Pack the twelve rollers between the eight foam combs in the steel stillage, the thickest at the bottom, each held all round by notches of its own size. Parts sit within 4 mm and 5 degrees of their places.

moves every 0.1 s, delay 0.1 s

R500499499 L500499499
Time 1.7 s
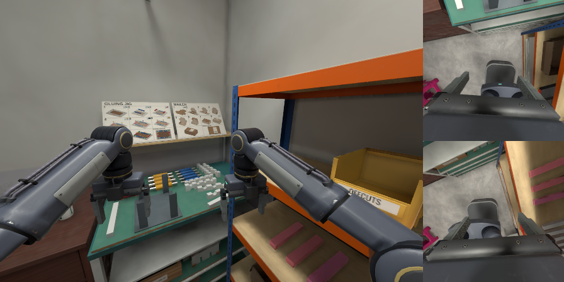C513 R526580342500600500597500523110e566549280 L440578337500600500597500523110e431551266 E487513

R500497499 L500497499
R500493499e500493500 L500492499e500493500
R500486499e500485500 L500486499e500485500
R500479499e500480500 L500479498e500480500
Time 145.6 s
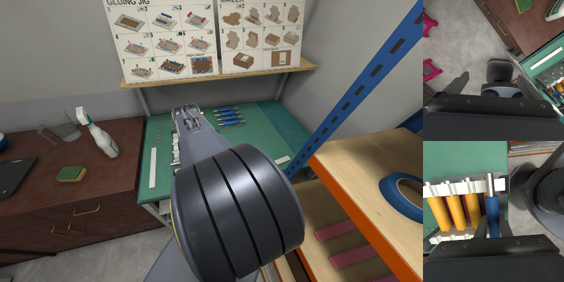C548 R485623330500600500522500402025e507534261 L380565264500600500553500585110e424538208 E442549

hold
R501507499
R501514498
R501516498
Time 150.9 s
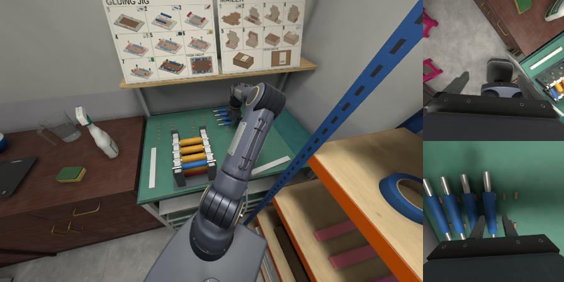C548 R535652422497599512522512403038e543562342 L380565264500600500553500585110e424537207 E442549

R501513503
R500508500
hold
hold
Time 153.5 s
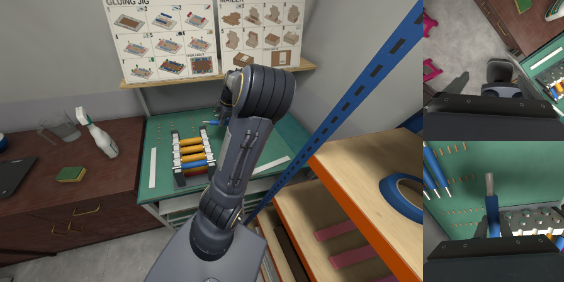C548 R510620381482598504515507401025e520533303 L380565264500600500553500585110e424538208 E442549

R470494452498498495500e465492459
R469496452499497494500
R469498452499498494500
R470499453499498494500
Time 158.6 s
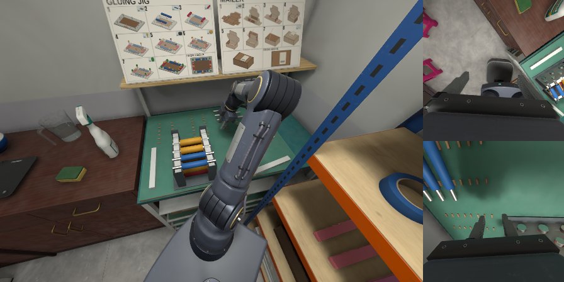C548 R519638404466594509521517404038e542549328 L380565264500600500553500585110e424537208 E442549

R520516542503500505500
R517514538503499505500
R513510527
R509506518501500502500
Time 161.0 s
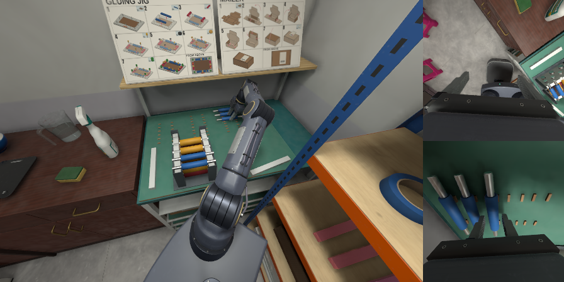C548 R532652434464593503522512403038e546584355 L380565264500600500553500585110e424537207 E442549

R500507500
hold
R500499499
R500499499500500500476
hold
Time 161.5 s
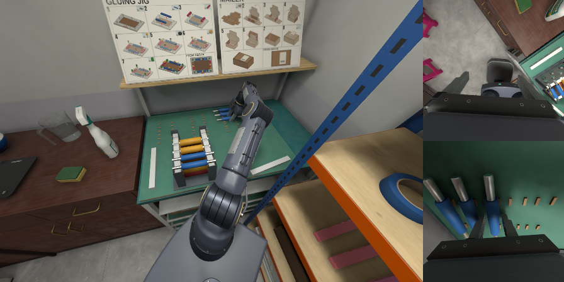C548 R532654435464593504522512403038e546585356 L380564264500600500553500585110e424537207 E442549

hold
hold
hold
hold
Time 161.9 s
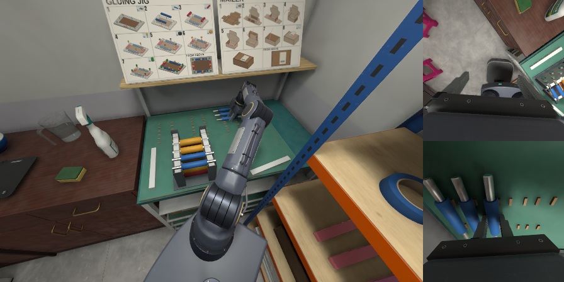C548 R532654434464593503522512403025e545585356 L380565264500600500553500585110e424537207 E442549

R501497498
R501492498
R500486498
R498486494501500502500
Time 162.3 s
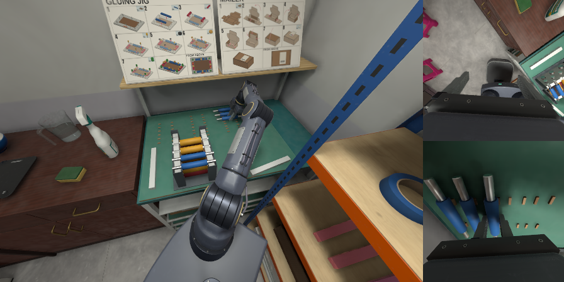C548 R532651434464593504522512403025e545584355 L380564264500600500553500585110e424537207 E442549

R495488487502501505500
R489485475503501508500e518472475
R482479465503501509500e517463467
R477472459501501507500e507458464
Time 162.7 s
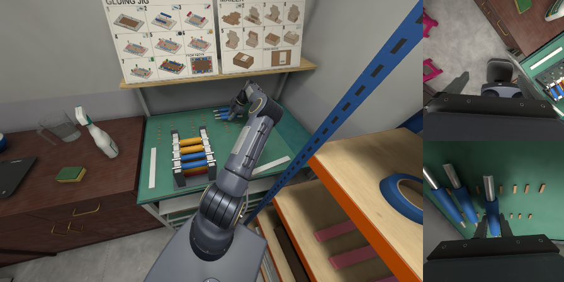C548 R527646425455589507519518403025e551572345 L380564264500600500553500585110e424537207 E442549

R475468458499501504500e496458467
R474465458497500503500
R474464458496500502500
R475466459496500501500
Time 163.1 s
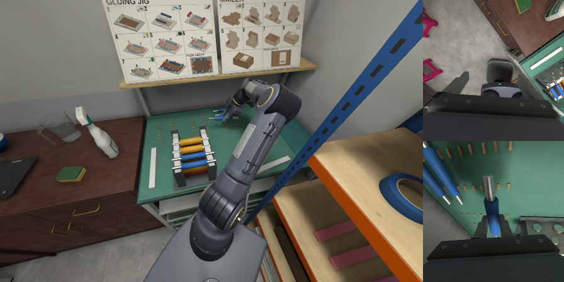C548 R517632408451587505517516403025e547554331 L380565264500600500553500585110e424537208 E442549

R474465458496500500500
R474469457496500499500
R473472456496499499500
R472479454497499498500
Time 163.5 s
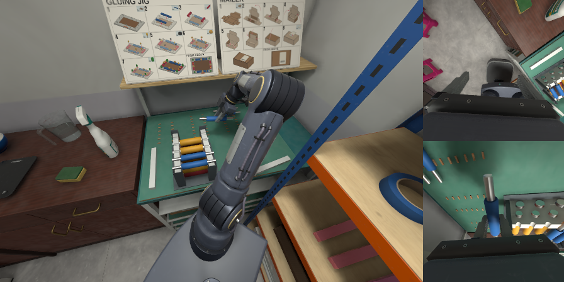C548 R505620390452588501517510402025e534540316 L380565264500600500553500585110e424537208 E442549

R471485452497499497500
R470492450497499496500e453482463
R470497450497498495500e452487462
R471501451497498494500
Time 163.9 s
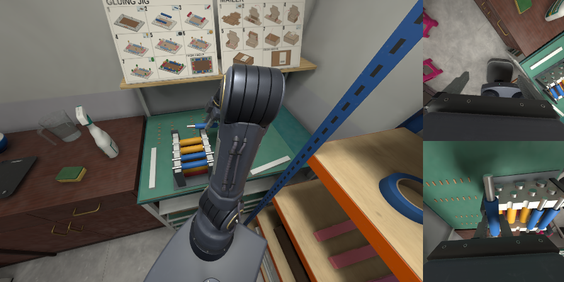C548 R491616367459591496520504402025e514532300 L380565264500600500553500585110e424537208 E442549

R471502452498498494500
R474505457498498495500
R479507464498498496500
R488509478e488501486
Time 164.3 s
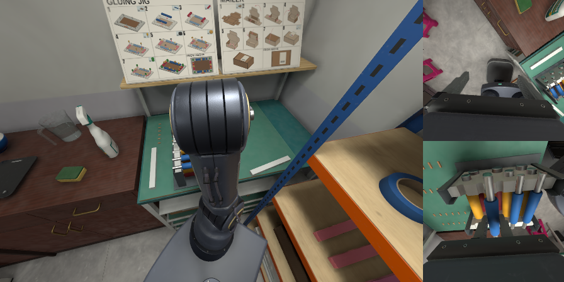C548 R481619352466594493522501402025e501531285 L380565264500600500553500585110e424537208 E442549

R495509491499500499500
R499506498
R501502499500500500500
hold
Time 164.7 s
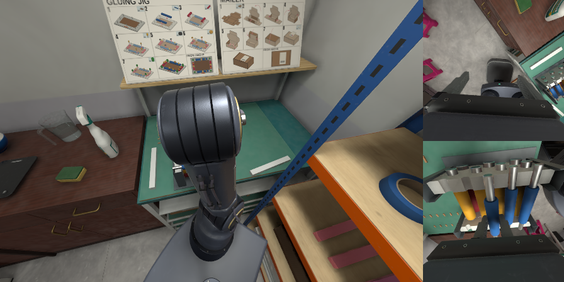C548 R480622349467594492522500402025e500531284 L380565264500600500553500585110e424537208 E442549

hold
hold
R501499500
hold
R501499500
R501500500
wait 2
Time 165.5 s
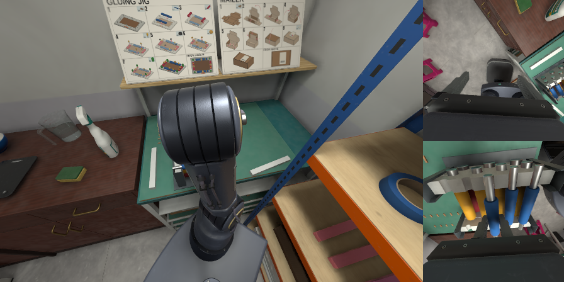C548 R480622350467594492522500402025e500531284 L380565264500600500553500585110e424537208 E442549

R501499499
hold
R501503499
R501510499
R501515499
R501515500
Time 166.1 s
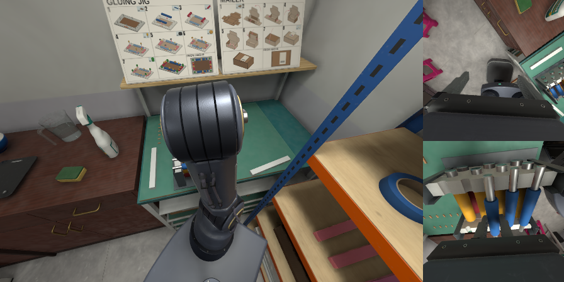C548 R480625350467594492522500402025e502531287 L380565264500600500553500585110e424537208 E442549

R501510499500500500510
R501504499500500500507
hold
hold
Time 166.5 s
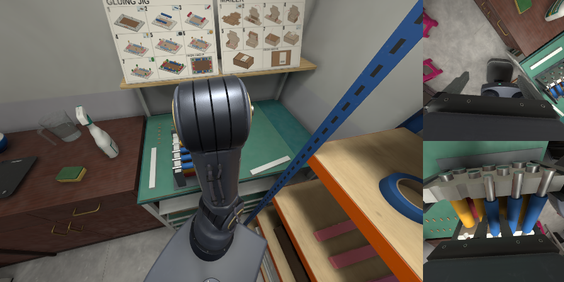C548 R480629350467594492522500402025e503531289 L380565264500600500553500585110e424537208 E442549

hold
hold
hold
hold
R501491499
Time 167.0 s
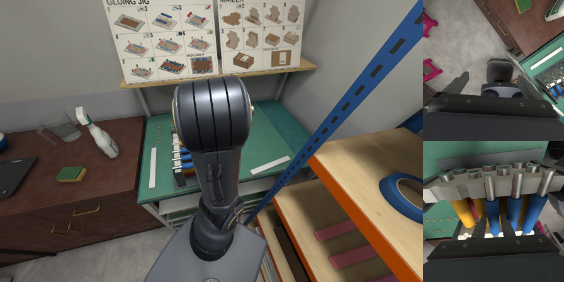C548 R480629350467594492522500402032e503531289 L380565264500600500553500585110e424537208 E442549

R501483500
R503482501
R507485505
R517489515501501501500
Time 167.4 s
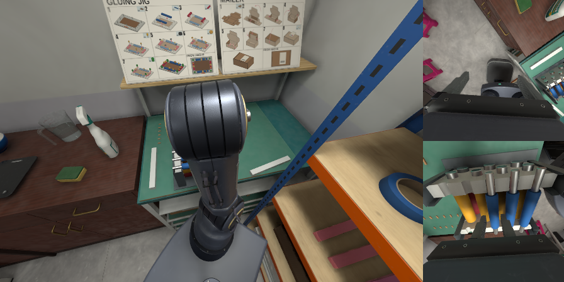C548 R481622351467594492522500402032e502531286 L380565264500600500553500585110e424537208 E442549

R529494525502501502500e511500520
R537500533503501503500
R539506537503502503500
R538511540504502503500
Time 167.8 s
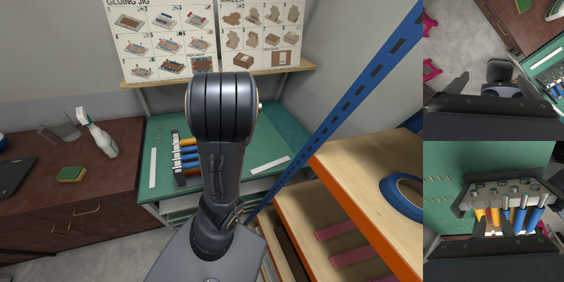C548 R495622364463593496520504402032e510531297 L380565264500600500553500585110e424537208 E442549

R535514543504501503500
R530515545505500503500
R526517548505500503500
R522517548505501503500
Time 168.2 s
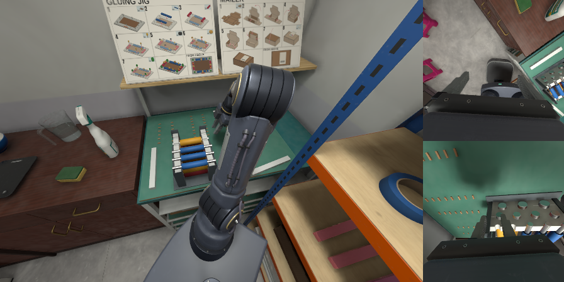C548 R509628384458591502519511402032e531538313 L380565264500600500553500585110e424537208 E442549

R520517549506501503500
R520518550506500503500
R519518550506499503500
R518518550505500503500
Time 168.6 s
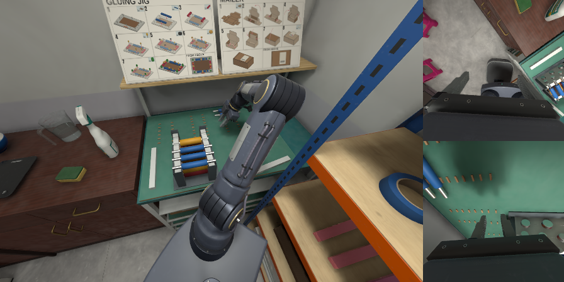C548 R517637405454588508518519403032e545551329 L380565264500600500553500585110e424537208 E442549

R518517551505500502500
R517516549505500502500
R515514545505500501500
R511510535
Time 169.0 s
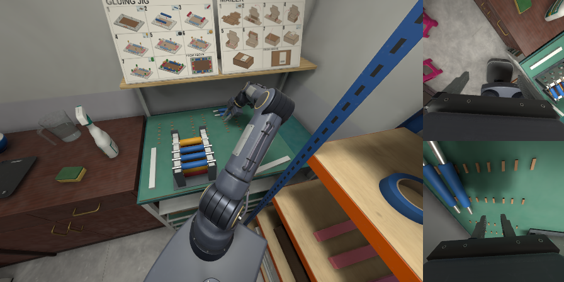C548 R525644426451586513518525405032e550569343 L380564264500600500553500585110e424537207 E442549

R507506523503500500500
R503502511
R501499503
hold
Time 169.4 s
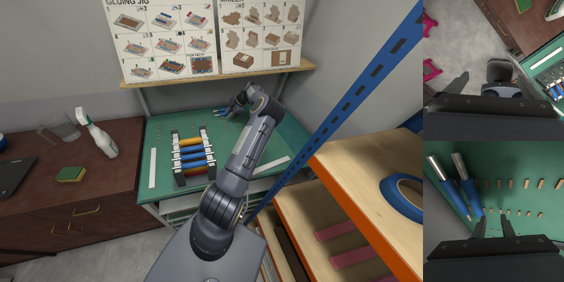C548 R526646433451586515518527405032e550575348 L380565264500600500553500585110e424537207 E442549

hold
R500499499
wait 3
R500498498
hold
hold
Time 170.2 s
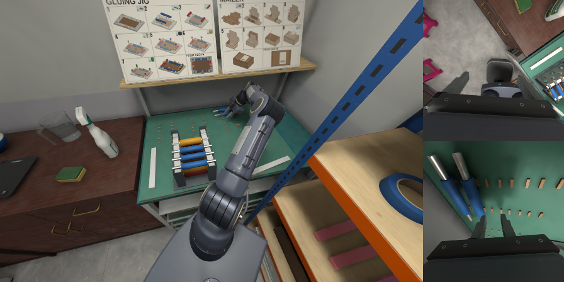C548 R526646433451586516518527405032e550575348 L380565264500600500553500585110e424537207 E442549

hold
R502501507500499499500
R505504516500499498500
R508507524500499496500
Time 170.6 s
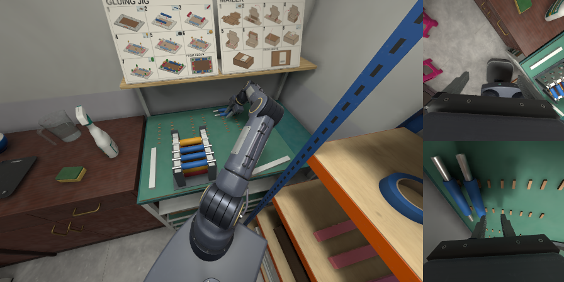C548 R527647436453587515519527406032e549579351 L380565264500600500553500585110e424537208 E442549

R508507527499500494500
R506506521498500493500
R503506513498500493500
R501507506
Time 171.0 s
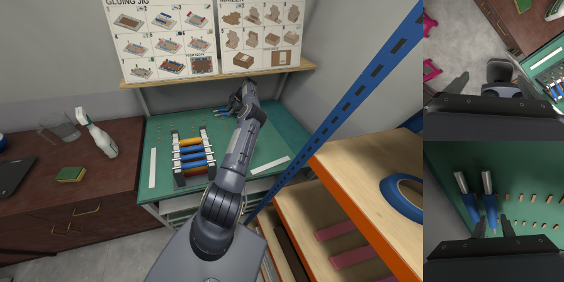C549 R530651445461591512522522405032e540592360 L380565264500600500553500585110e424537207 E442549

R500510502
R501507500
hold
R500499499
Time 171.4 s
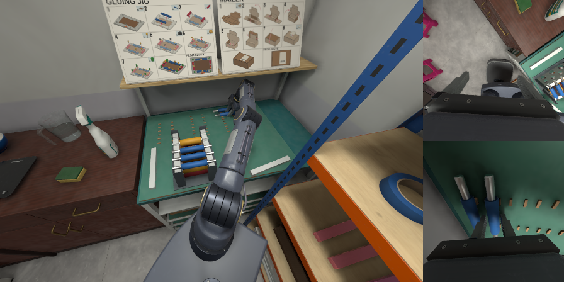C548 R530654446462591512522522405032e539595362 L380564264500600500553500585110e424537207 E442549

R500499499500500500482
hold
hold
hold
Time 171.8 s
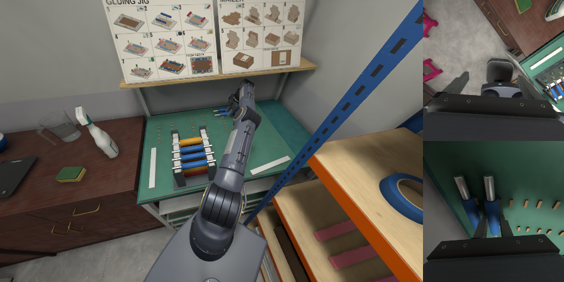C548 R530654446462592512522522405025e539595362 L380565264500600500553500585110e424537207 E442549

R500497498
R500491498
R500486497501500500500
R499487494501500502500
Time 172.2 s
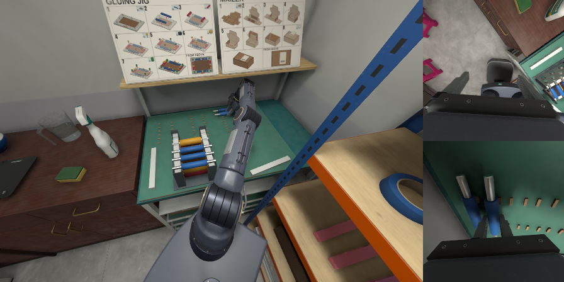C549 R530651446462592513522522405025e539593361 L380564264500600500553500585110e424537207 E442549

R496491488502500505500
R490492480503500507500e524468477
R485489472504501508500
R481484465503501507500
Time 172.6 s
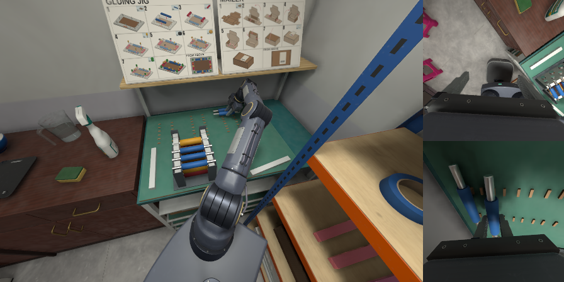C548 R525647437453587517518529406025e548581352 L380565264500600500553500585110e424537207 E442549

R477479458
R473475455499500501500
R472472455497499500500
R472470455496499498500
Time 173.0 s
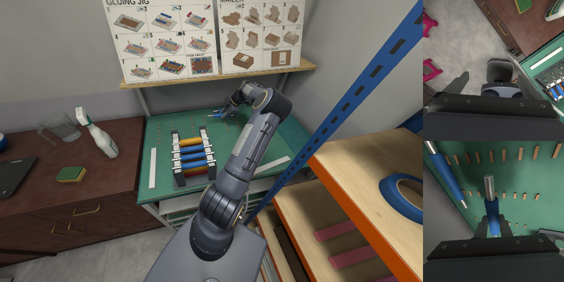C548 R514637419452586516518528406025e547560338 L380565264500600500553500585110e424537207 E442549

R473470457495499497500e482465471
R473470457494499497500e480470471
R474471457494499496500e477472471
R472471457494499496500
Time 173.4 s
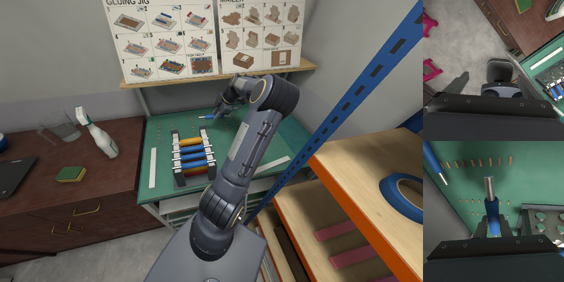C548 R504626404456589510520521404025e538546325 L380564264500600500553500585110e424537208 E442549

R472471455494499496500
R472476454494499496500
R472482453494500497500
R471489449494500497500
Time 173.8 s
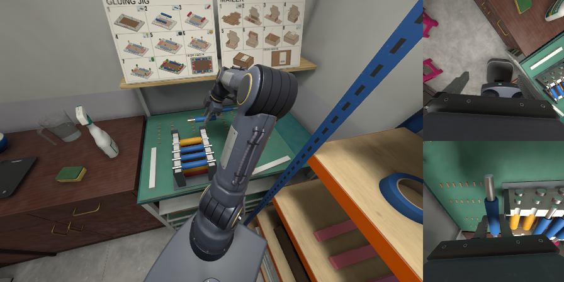C548 R491616385462592502521511403025e526536310 L380564264500600500553500585110e424537208 E442549

R472497448494499497500
R474503451494499497500
R478507457494500498500e484494477
R483510467496500498500e488496484
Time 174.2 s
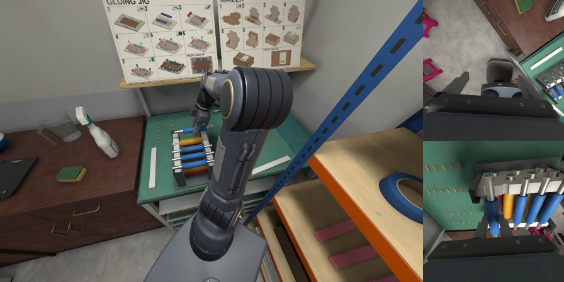C548 R479618362466594494522501402025e518532297 L380565264500600500553500585110e424537208 E442549

R492510483498500499500
R498508494
R500504499
R500501499
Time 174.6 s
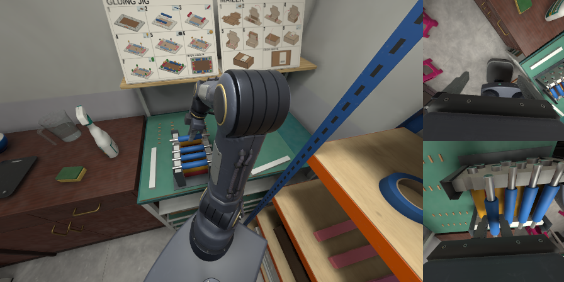C548 R478621360467594492522500402025e517531297 L380565264500600500553500585110e424537208 E442549

hold
R501499499
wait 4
R501499499
hold
hold
R501507499
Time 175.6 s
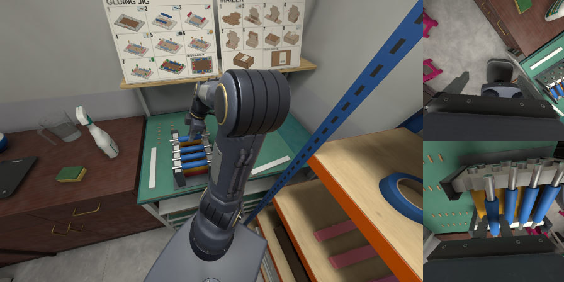C548 R478621360467594492522500402025e517531297 L380565264500600500553500585110e424537208 E442549

R502515499
R502516499
R501513499500500500510
R500508499500500500507
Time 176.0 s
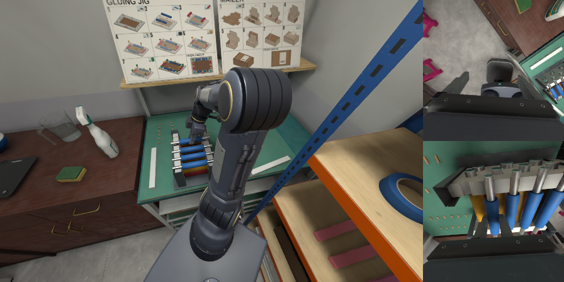C548 R478627360467594492522500402025e520532300 L380565264500600500553500585110e424537208 E442549

hold
hold
hold
hold
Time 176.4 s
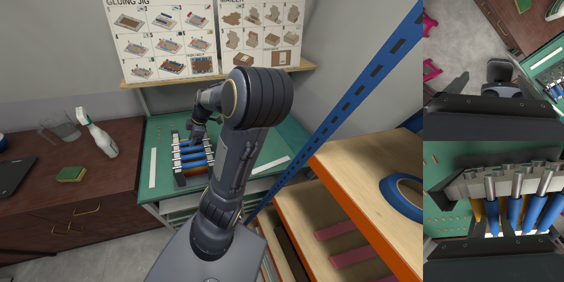C548 R478628360467594492522500402032e520532301 L380565264500600500553500585110e424537208 E442549

hold
hold
R501491499
R501484499
R504482501501500499500
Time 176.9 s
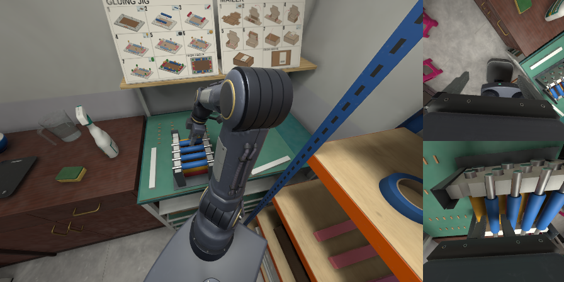C548 R478625360467594492522500402032e519532299 L380565264500600500553500585110e424537208 E442549

R508484506502500498500
R518486517504500494500
R530488529507500490500
R537493537509501488500
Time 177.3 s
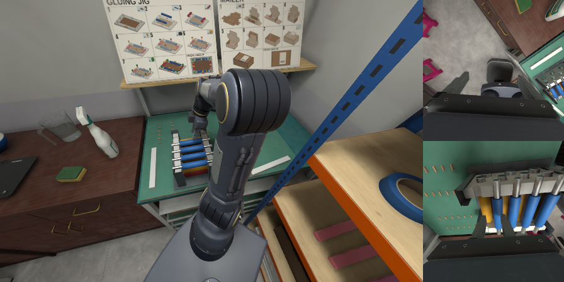C548 R485619367475597498522504403032e518532298 L380565264500600500553500585110e424537208 E442549

R539498542511501487500
R538504545511501486500
R535509547511502485500
R530514548511502486500
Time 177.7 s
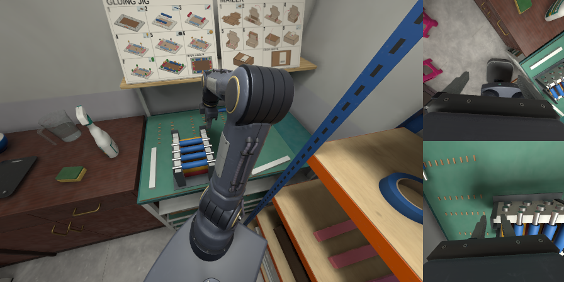C548 R503621389498599515522516404032e525535308 L380565264500600500553500585110e424537208 E442549

R526518550512502486500e531522541
R522522549512503486500
R521523549512503486500
R518524549512502486500
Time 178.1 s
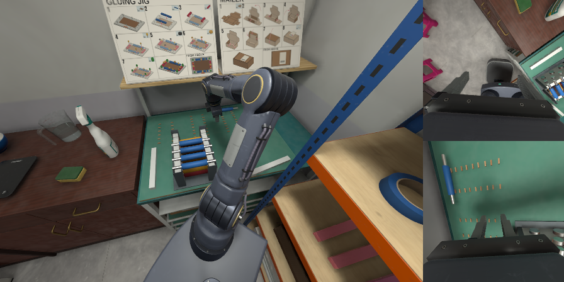C548 R511629408516595529523525406032e535545326 L380565264500600500553500585110e424537208 E442549

R518524549512502487500
R517523547511503488500e500531539
R517523548510503488500e497535540
R516521547507502489500e493536538
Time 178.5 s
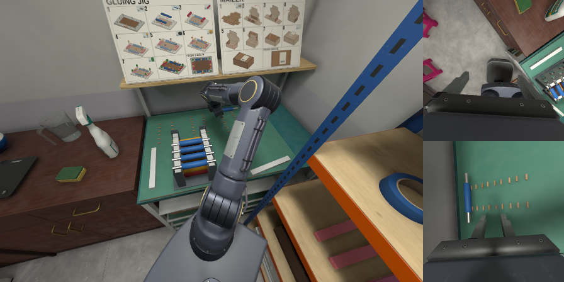C548 R519640429534585541524534409032e536558342 L380565264500600500553500585110e424537208 E442549

R514518543505502490500e490535534
R510513532503502493500
R506508520501501496500
R503503510
